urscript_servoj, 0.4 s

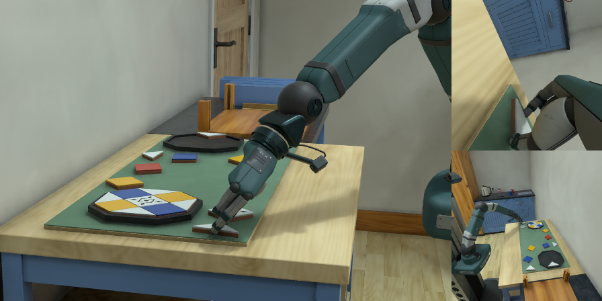R joints -60 31 94 8 -46, 406 570 24, 53 5 -85, -9 100 0, 18, tips 15 24 124, 15 70 125, 7 44 69. Torso joints 475. Camera -49 1632 408, 38 -90 -22, -92 -39 2
servoj([-1.0453, 0.5372, 1.6417, 0.1372, -0.8025])
rq_move(207)
set_thumb([0.015, 0.024, 0.124])
set_index([0.015, 0.070, 0.125])
set_middle([0.007, 0.044, 0.069])
set_torso([0.475])

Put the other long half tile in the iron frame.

servoj([-1.0460, 0.5344, 1.6395, 0.1419, -0.8016])
rq_move(246)
set_thumb([0.016, 0.028, 0.124])
set_index([0.016, 0.067, 0.125])
set_middle([0.007, 0.044, 0.068])
